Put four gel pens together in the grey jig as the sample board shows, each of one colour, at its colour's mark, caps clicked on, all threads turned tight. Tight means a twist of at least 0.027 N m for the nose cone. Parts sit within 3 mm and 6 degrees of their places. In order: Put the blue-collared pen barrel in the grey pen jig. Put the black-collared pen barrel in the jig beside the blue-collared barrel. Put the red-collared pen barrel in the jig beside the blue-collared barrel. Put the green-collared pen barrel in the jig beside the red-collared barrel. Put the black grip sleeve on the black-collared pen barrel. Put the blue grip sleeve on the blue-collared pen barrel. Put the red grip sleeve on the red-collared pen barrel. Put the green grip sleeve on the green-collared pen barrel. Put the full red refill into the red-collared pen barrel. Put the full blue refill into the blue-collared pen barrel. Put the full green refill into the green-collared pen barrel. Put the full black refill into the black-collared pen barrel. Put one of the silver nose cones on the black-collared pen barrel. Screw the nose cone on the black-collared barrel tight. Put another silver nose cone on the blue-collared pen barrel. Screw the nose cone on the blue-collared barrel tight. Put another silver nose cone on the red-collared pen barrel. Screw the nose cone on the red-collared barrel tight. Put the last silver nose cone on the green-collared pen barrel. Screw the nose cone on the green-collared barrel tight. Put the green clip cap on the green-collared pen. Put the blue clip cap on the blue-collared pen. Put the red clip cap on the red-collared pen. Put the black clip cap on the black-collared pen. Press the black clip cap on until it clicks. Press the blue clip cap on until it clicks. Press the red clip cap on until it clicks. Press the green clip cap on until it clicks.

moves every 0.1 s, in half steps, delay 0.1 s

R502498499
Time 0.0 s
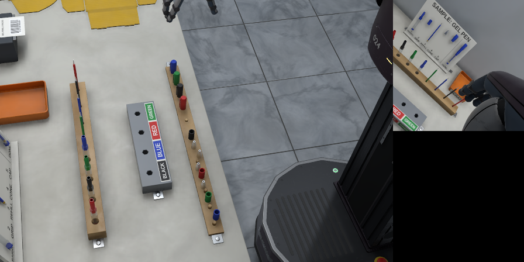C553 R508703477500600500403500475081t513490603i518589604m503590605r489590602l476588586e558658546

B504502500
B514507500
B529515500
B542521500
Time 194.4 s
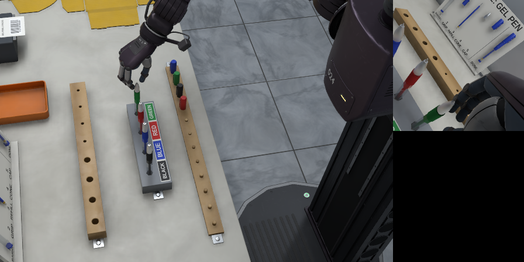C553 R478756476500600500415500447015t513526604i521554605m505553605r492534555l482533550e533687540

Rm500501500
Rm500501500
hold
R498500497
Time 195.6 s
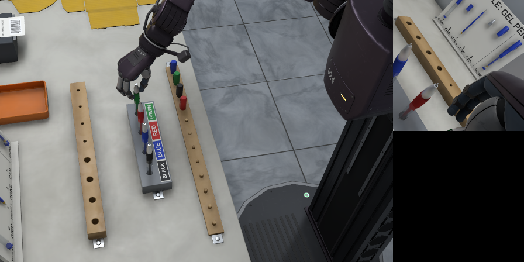C553 R478756466500600500415500447016t511524605i520552605m505553605r492534555l482533550e528688534

R517500532
R500500543
R484498545
R475500541m500497499
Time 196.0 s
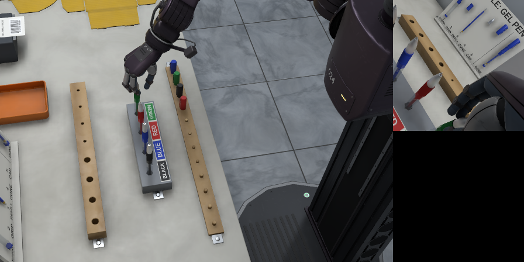C553 R480755471500600500415499447016t513526605i520552605m506558606r492534555l482533550e532688538

R469500519m500495499
R471502493
R484500465
R502498453m500501500
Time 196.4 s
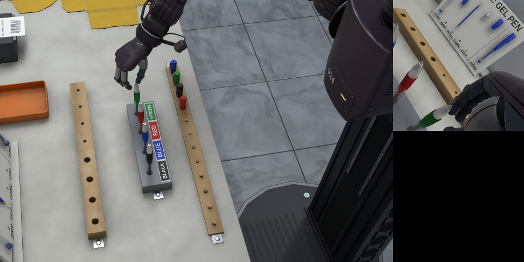C553 R475756474500600500415500448013t513526605i520552605m506552605r492534555l482533550e532688538

R519498453m500501500
R531498460
R537498480
R533500506t505504499
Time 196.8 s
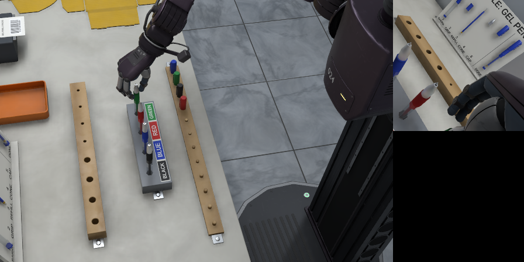C553 R478756466500600500415500448016t511524605i520552605m506553605r492534555l482533550e528688534

R517500532t501501500
R499500542e524496525
R483498543e517492518
R475500541m499497499
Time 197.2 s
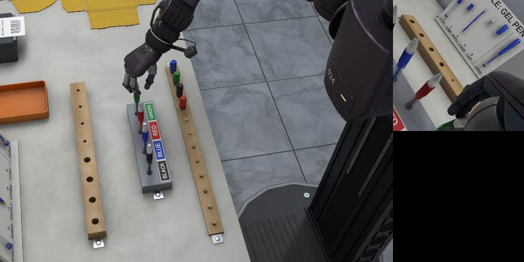C553 R480756471500600499415499447016t513526605i520552605m506558607r492534555l482533550e532689538

R470500520m499494498
R469504494
R482498466m500499500
R502498453m500501501
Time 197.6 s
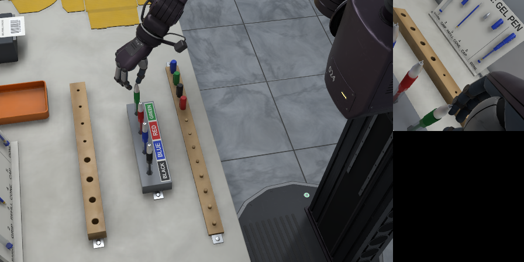C553 R475756474500600500415500448013t513526605i520552605m505552605r492534555l482533550e532688538

R521498452
R531498460
R537498480
R533498506t505504499
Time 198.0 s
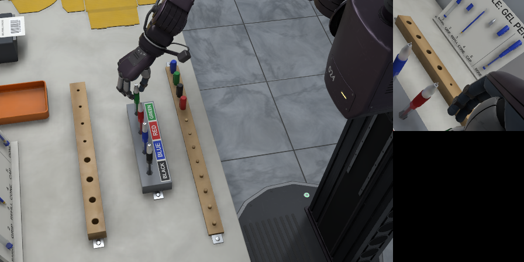C553 R478756466500600500415500448016t511524605i520552605m505553606r492534555l482533550e528688534

R519500531t501501499
R499500542
R483500543t499500500
R473500542e512492511
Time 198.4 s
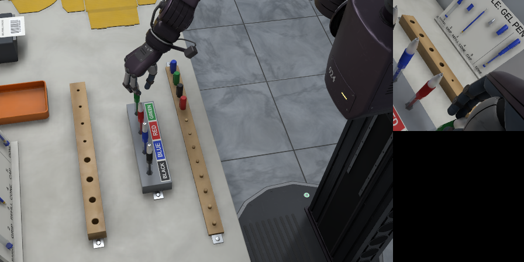C553 R480755471500600499415499447016t513526604i520552605m506558607r492534555l482533550e532689538

R472500519m499494497
R473500496m500497498
R494500473m500499499
R515498468m500501501
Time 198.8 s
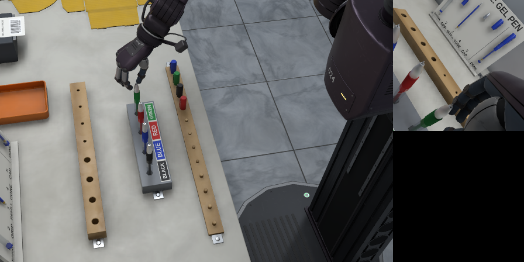C553 R475756474500600500415500448013t512526604i520552605m505552604r492534555l482533550e532688538

R520498479
hold
hold
hold
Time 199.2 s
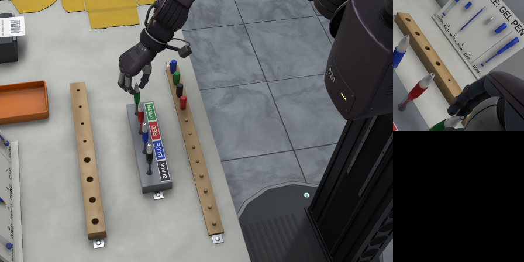C553 R478756471500600500415500448014t512526604i520552605m505553605r492534555l482533550e530688537

hold
R503500498t500504500i500496500m500495500
hold
Rt500504500i500495500m500494500
R502500499i500495500m500494500
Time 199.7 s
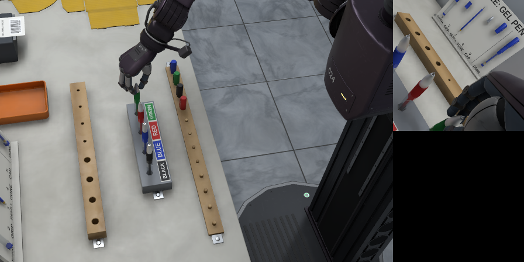C553 R478756471500600500415500448008t512529604i520549605m505550606r492534555l482533550e530688537

Rt500501499i500499499m500499499
R502500499500502500500t501509497i499498498m500497497r500500499l500500499
R502502499500516500500t502516494i499495497m500495496r500500497l500500498
R502500499500530500500t502518493i498493497m500493496
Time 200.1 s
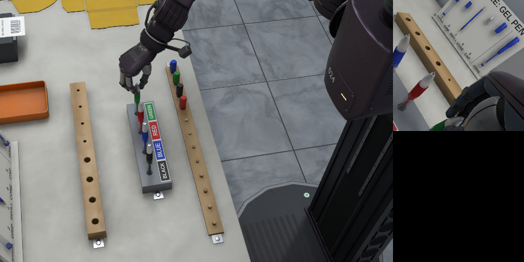C553 R478756471500600500415500448006t512529604i520548605m505547605r492534555l482533550e530688537

R503498498500540500500i498492498m499492497l501500498
R502498499500542500500t501515494r500500498l501500498
R501500497500544500500i499492497m499491496r500500498
R502500499501544502500r500500498l500500498e483502478
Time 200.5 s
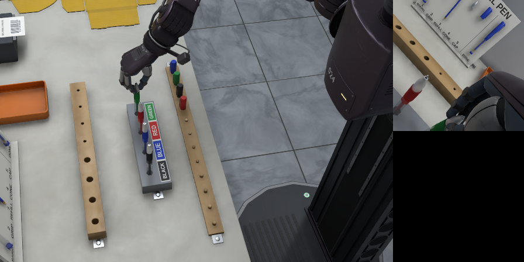C553 R478756471500600500405500469003t512532603i519547605m505548605r492534552l483533547e529690536

R502500499501546502500
R502500499502546499500t505515495i498495498r499500498l500500498
R502500499502544499500
R502500499500544500500e479494469
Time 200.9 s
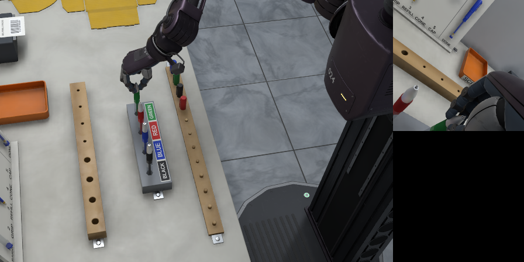C553 R478756471500600500400500498002t510532603i520546604m504547605r492534550l482533545e526690531

R503500498500544500500i499494498r500501498l500501499e479484469
R502500499500544500500e476470458
R502500499502544499500e477466455
R502500499502544499500e478464450
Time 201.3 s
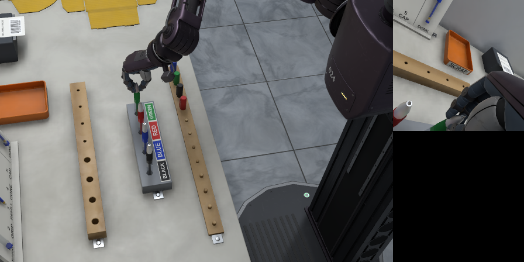C553 R478756471500600500404500527002t510532604i520546605m504547605r492534548l482534544e521688525

R502500499500544500500t504514494r500501499l500501499e479462449
R502500499500542500500e482464449
R502498499500530500500
hold
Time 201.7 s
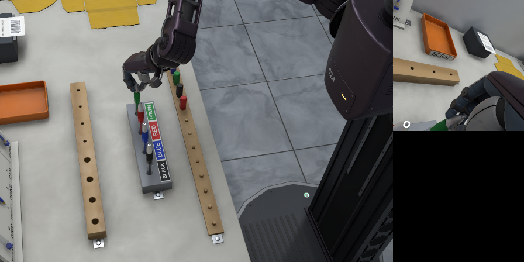C553 R478756470500600500415500553001t508533603i520545605m504547605r492535547l482535543e517680515

Rt508513495r500501500
R503500501
hold
Rt504507498i499498499m500495498
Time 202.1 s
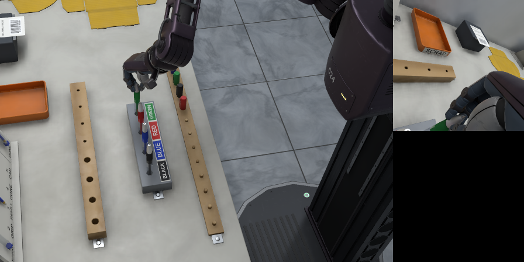C553 R478756470500600500419500558000t507533603i520545604m504548605r492536547l482535543e517680513

Rt499500500i500499500m500499500r500499500e500488493
R503498501t500498500i500502500m500502500
Rt501496500i500505500m500504500
Rt503489500i500513500m500511499r500500501l500500501
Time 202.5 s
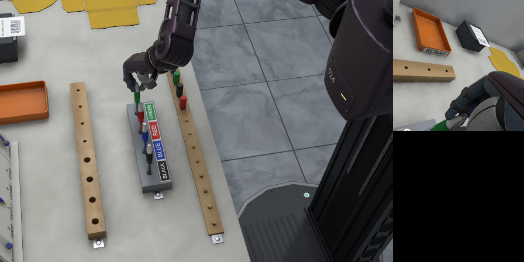C553 R478756470500600500419500558004t506531603i520545604m504549606r492535547l482535543e517678512

Rt505486501i501517500m501514499r500498503l501498502
Rt504490501i500513500m501509500r500499505l500498504
Rt503495501i499505501l500499503
Ri499500501m500499501r500500502
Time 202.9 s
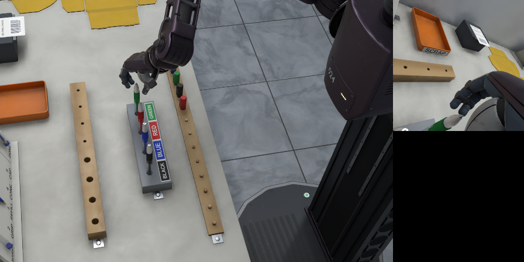C553 R478756471500600500419500558031t511518604i521562604m505562605r492534551l482533546e517678513

Rm500499500r500500502l500501503
Rt501500500
R502498499r500500503l501499502e500490493
R502492499501494502500l501499502
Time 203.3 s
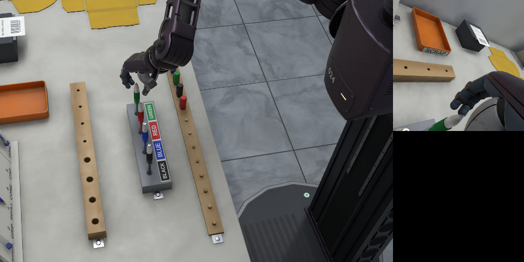C553 R478756471500600500419500558031t512518604i520561605m505561605r492534553l482534549e517678513

R502480499501482502500l500500501
R504464502500474500500l500500501
R507448507500470500500
R521446524500470500500
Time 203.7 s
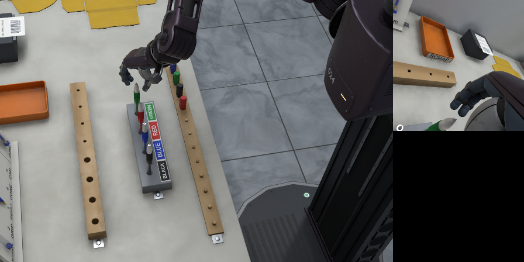C553 R478751471500600500412500548031t513518604i520561605m505561605r492534555l482533550e518675514

R541460549500468500500
R556492568500468500500
R561528572500470500500e569548608
R558554567500470500500e573578603
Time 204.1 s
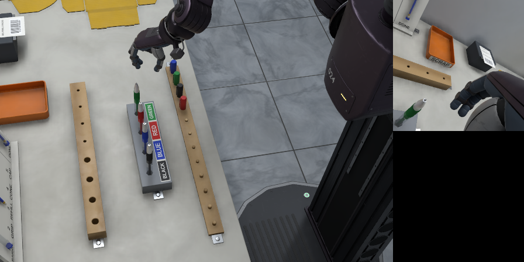C553 R486746481500600500404500529031t513518604i520561605m505561605r492534555l482533550e528673530

R553566563500470500500e580596593
R550570563502470499500e588592583
R548572559502470499500
R543568553500470500500
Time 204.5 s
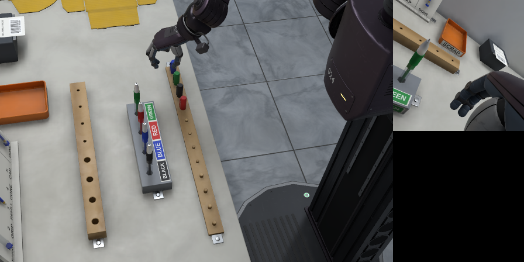C553 R496759493500600500400500509031t513518604i520561605m505561605r492534555l482533550e543689548

R534560542500470500500
R525548529500470500500
R514534517500468500500
R508522509500474500500
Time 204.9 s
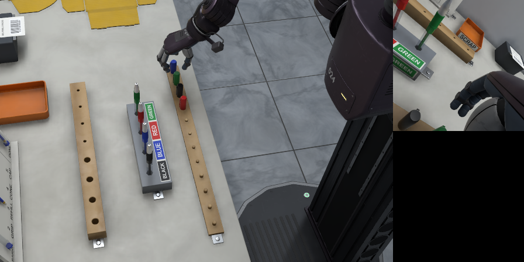C553 R502770501500600500401500488031t513518604i520561605m505561605r492534555l482533550e556696556

hold
R502502499
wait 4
R499500498
hold
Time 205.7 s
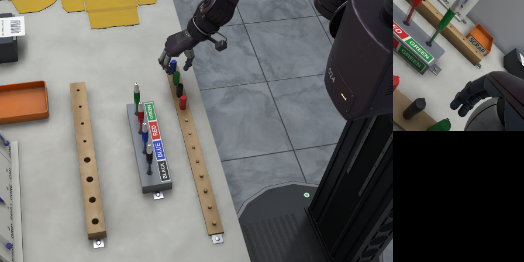C553 R502772502500600500402500480031t513518604i520561605m505561605r492534555l482533550e559697557

hold
R501500497
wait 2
R501514497t500504500i500495500m500495500
R501526497
R501530497t500504500i500494500m500495500
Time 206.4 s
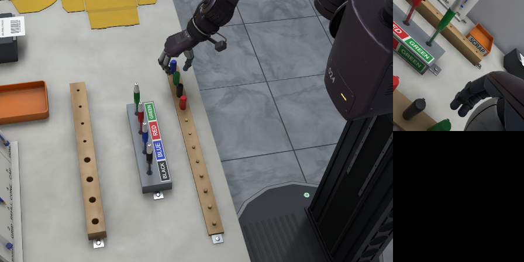C553 R502773502500600500402500480029t513518604i520560605m505560605r492534555l482533550e558697557

R501524497t500504500i500494500m500495500
R501514497t500504500i500494500m500495500
Rt500504500i500494500m500495500
Rt500504500i500494500m500495500
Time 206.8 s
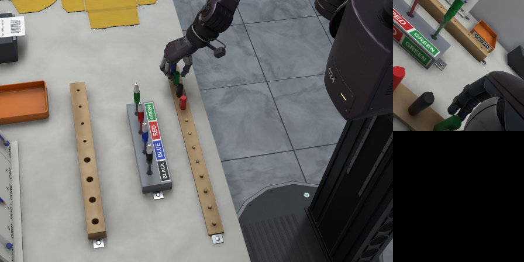C553 R502778502500600500402500480016t513524604i520552606m505553605r492534555l482533550e555697555

Rt500504500i500494500m500495500
Rt500499500i500493500m500495500
Rt500504499i499498499m500499499l500500499
Rt501506498i499498498r500500498l500500498
